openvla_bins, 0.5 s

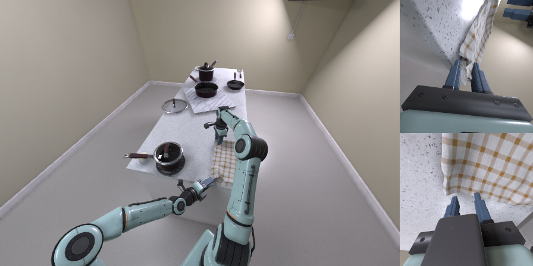R 121 49 872, -3 71 70, 26 68 -68, 35. L 53 263 712, 68 -16 72, 32 -81 -48, 25. Camera 1623, 0 -72 -69

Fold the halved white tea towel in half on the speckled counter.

119 144 101 126 78 76 94 128 133 121 141 117 109 68
